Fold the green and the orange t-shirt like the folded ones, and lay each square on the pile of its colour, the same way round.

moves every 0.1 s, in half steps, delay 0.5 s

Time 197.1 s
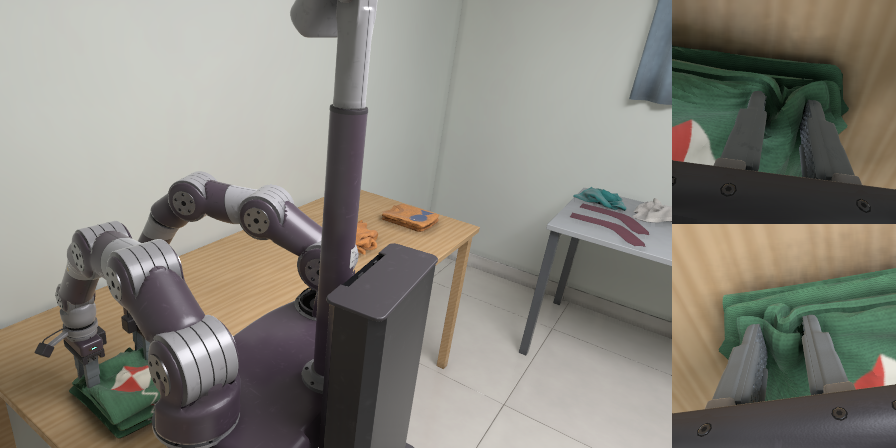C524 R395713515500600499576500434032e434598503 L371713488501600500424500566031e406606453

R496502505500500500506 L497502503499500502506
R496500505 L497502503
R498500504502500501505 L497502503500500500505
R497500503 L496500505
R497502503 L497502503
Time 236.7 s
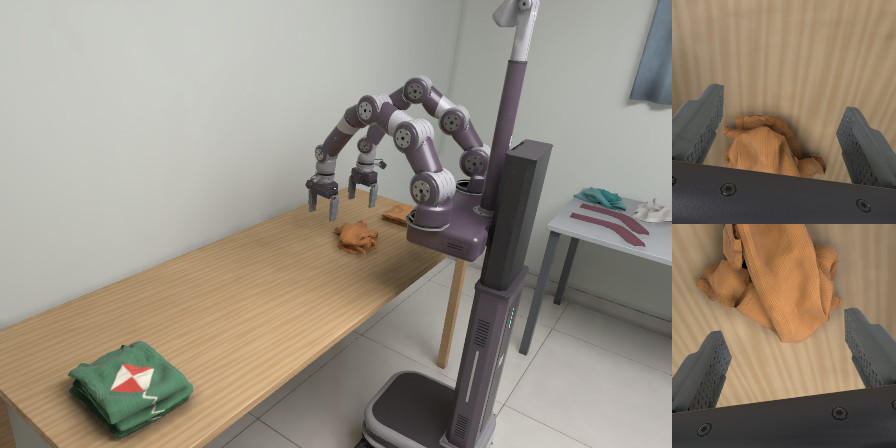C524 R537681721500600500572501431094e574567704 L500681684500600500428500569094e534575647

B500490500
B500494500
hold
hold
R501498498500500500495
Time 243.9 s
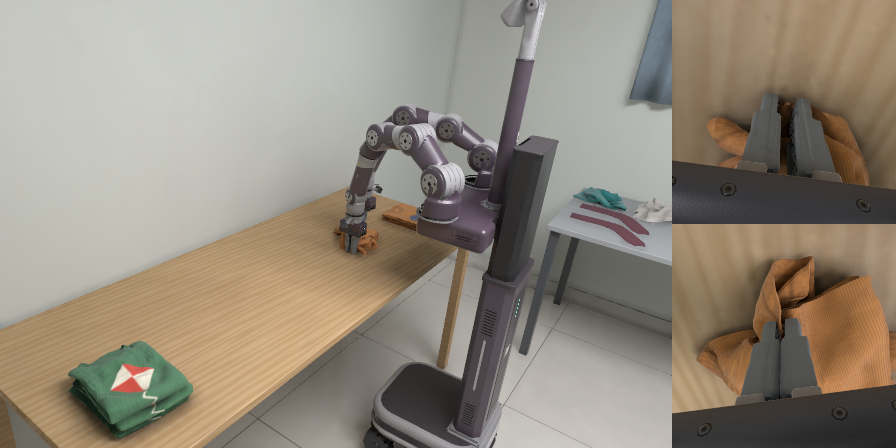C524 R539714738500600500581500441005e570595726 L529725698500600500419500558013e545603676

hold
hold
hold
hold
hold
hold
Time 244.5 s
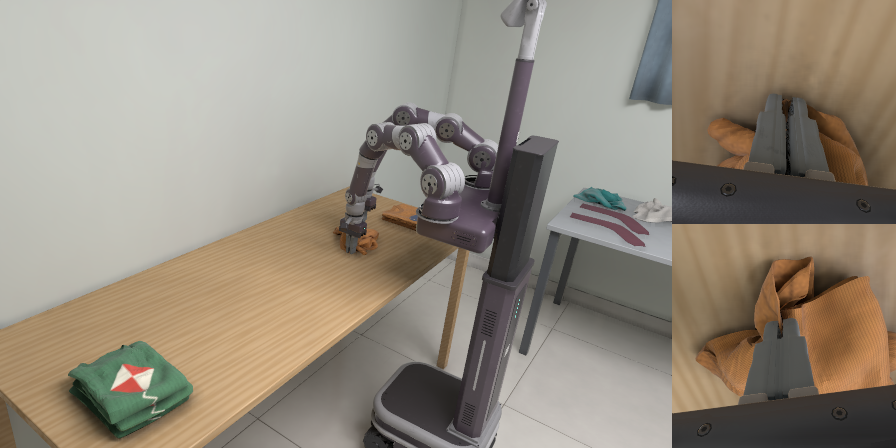C524 R539714738500600500581500441002e570595726 L529725698500600501419500558007e545603676

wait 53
R501494498 L500496496
R500488500 L498486495
R502480501 L493470495500500500495
R501472503 L490456493
R503466503 L488448493
R501464503 L486446492
R501464503 L482444492
R500460504 L476444490
R500456504501500503500 L473444488501500503500
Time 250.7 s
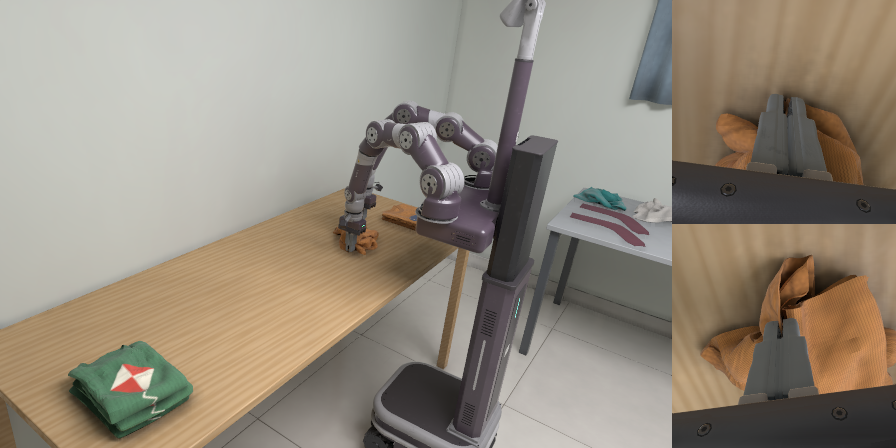C524 R539711739500600500581500441002e570593725 L528721697500600500419500558004e545600675

R500452504 L469440486503500503500
R503448503502500505500 L465436485503500503500
R500444504502500505500 L462434483503500503500
R500442504502500505500 L460434481504500506500
R500440504504500506500 L459432480504500506500
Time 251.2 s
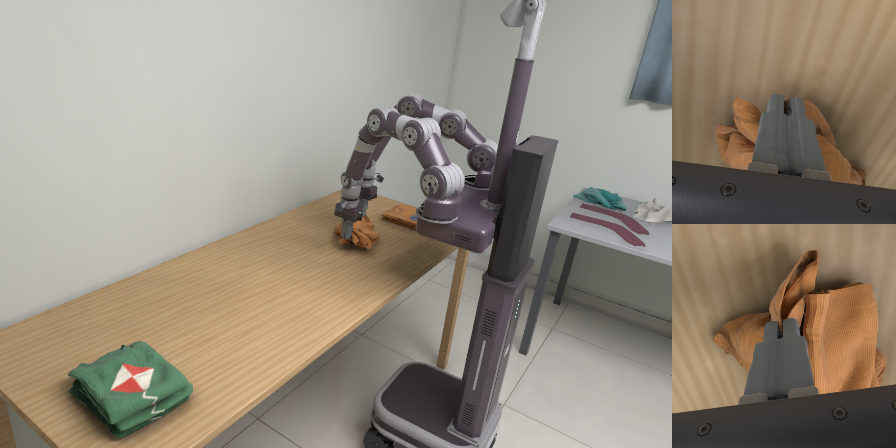C524 R539702740499600500581501441002e573586725 L523707695500600501419500558004e545589670

R500440504503500508500 L460432481504500506500
R500440504503498508500 L460430481503500508500
R500440504503500508500 L465432480505500509500
R501438503505500509500 L467432481505500509500
R499434502505500509500 L468430479505500509500
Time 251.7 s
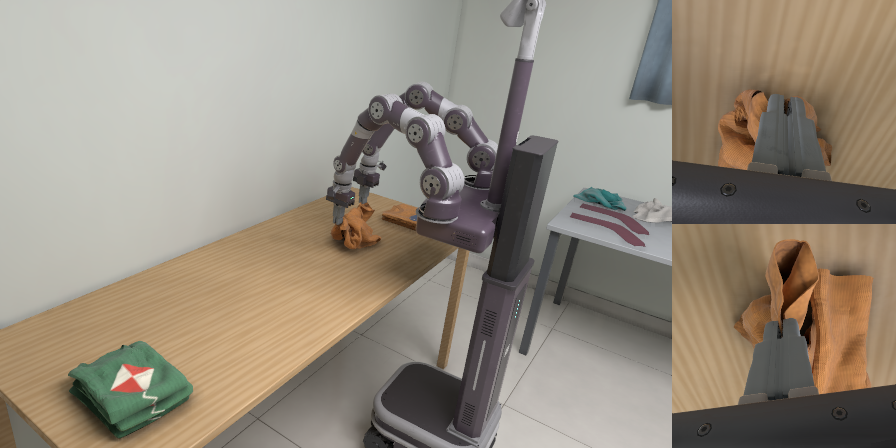C524 R539688741495600502581506441002e579575724 L513690691496600505419494558004e544577662

R497430501506500511500 L468426477506500511500
R499426502507500514500 L470422478507500514500
R499420502508500517500 L468418477508500517500
R499418502507500518500 L469416476509500519500
R497416501509500519500 L467416475511498520500
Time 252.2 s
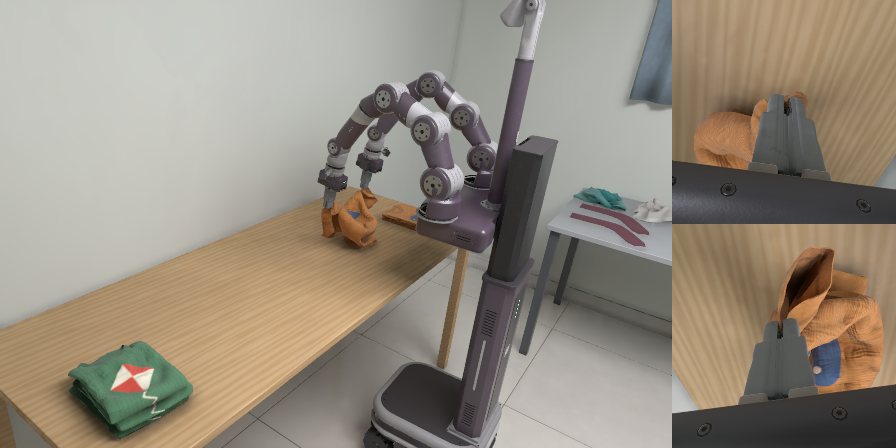C524 R538672742487599506580514442002e588564721 L503672686489599509419486558004e547566652

R497420503509500519500 L471420476509498519500
R497424503507500518500 L473426477507500518500
R499434502506500516500 L478436480505500518500
R499444502507500514500 L480446485506500516500
R499458502506500511500 L485458489504500511500
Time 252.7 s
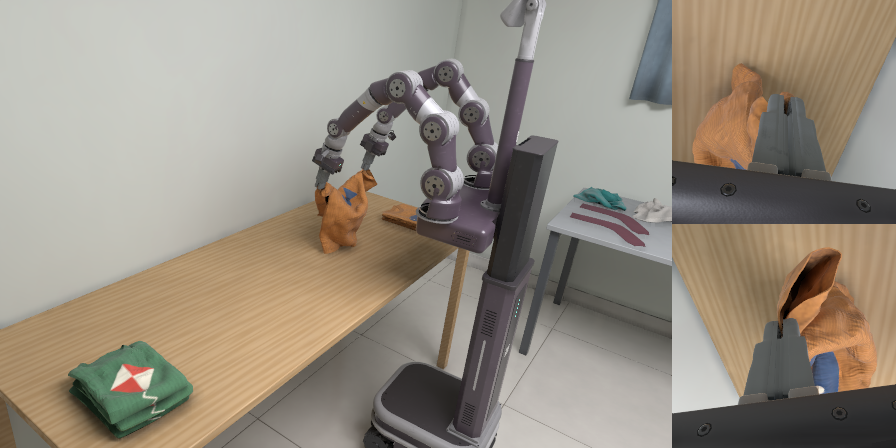C524 R537652743473595512577529443002e600552715 L494652680475595516423470556004e554556642

R500472500503500508500 L492472492503500508500
R500486500 L497486497
hold
hold
hold
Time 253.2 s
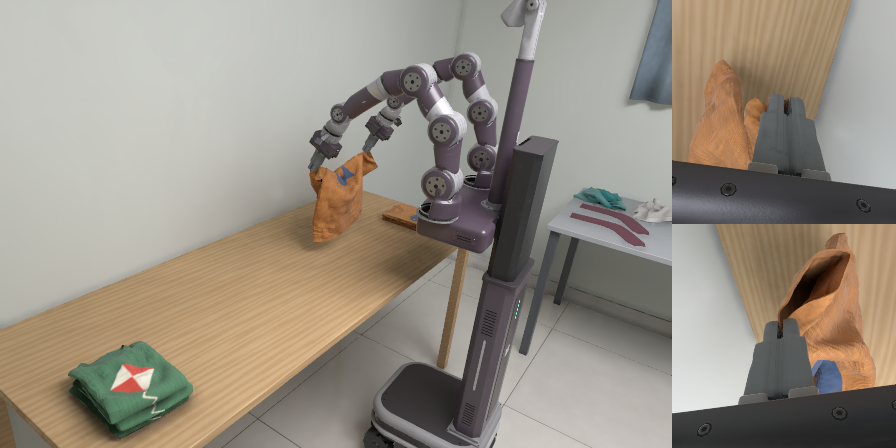C524 R537635744459589518572544446002e613545710 L488635675461589522428455553004e562549634

hold
hold
hold
R503498499 L504498500
hold
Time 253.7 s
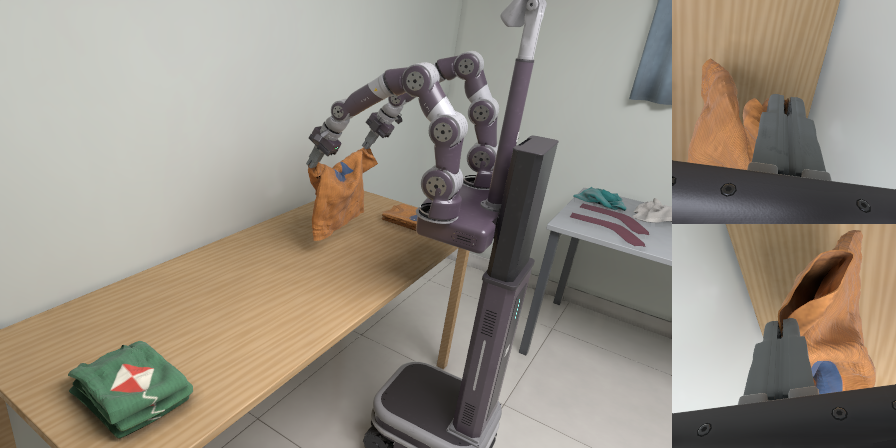C524 R536633744457588519571546446002e615544709 L487633675459588523429454553004e564548632

hold
hold
hold
hold
hold
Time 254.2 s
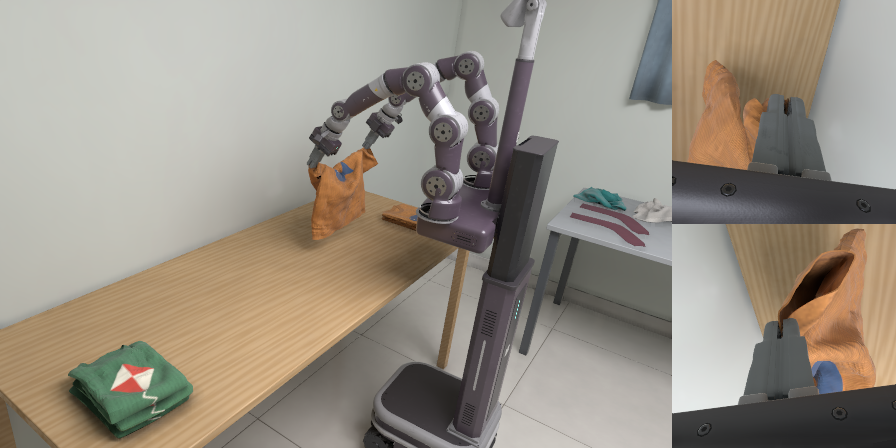C524 R536632744457588519571546446002e615544709 L487633675459588523429454553004e564548632

hold
hold
hold
hold
hold
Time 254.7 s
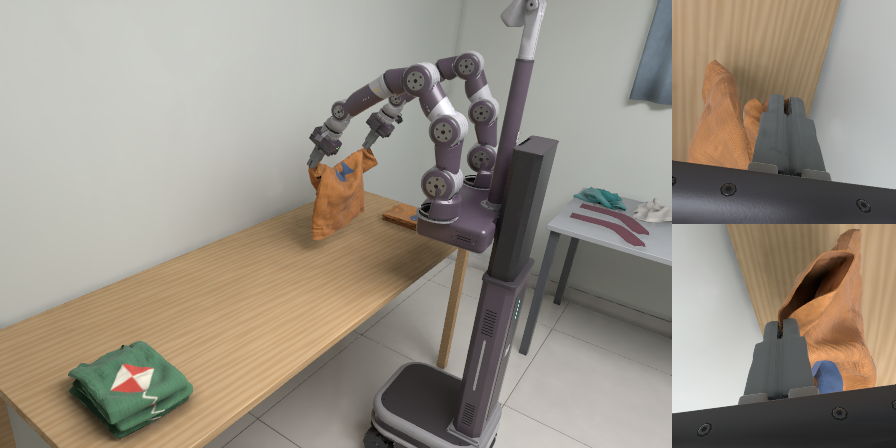C524 R536632744457588519571546446002e615544709 L487633675459588523429454553004e564548632

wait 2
R503498499502500501500 L501498498
R502496501 L497498497
R501496503 L492496492499498502500
R499494506502500501500 L487494485498498504500
R500494511 L482492481
R499492513503500503500 L477492479498500505500
R499490513 L473492477498498505500
R500490511503502503500 L475492478498498505500
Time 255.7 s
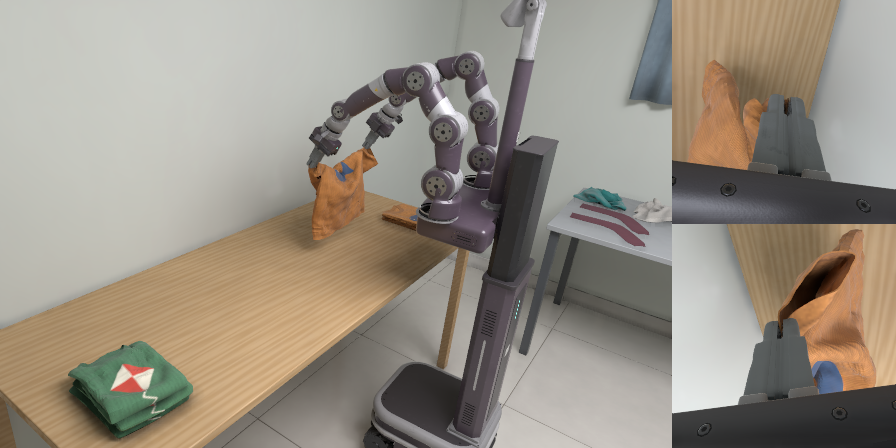C524 R536632744457588519571546447002e615544709 L487633675459588523429454553004e564548632

R500492511 L478492480
R501494507 L483492484498500504500
R502496505502500501500 L489494491
L495496496
hold
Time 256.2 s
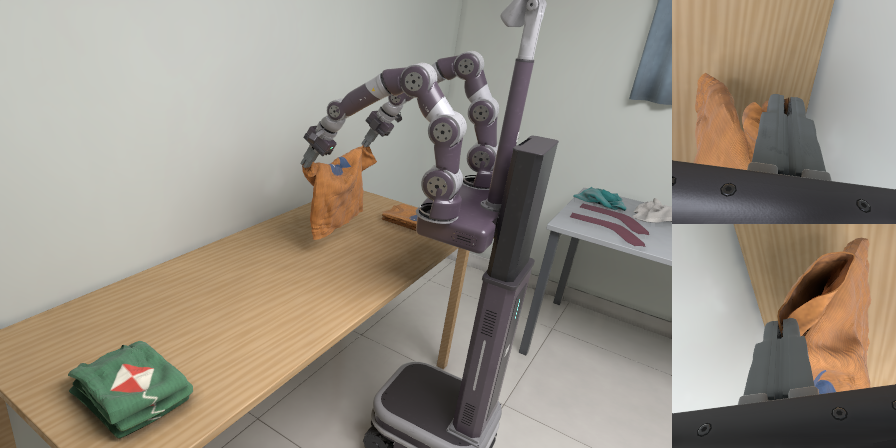C524 R535631747456587520570548447002e615544709 L481631670456588521430452553004e562549631

hold
hold
hold
hold
R504498502
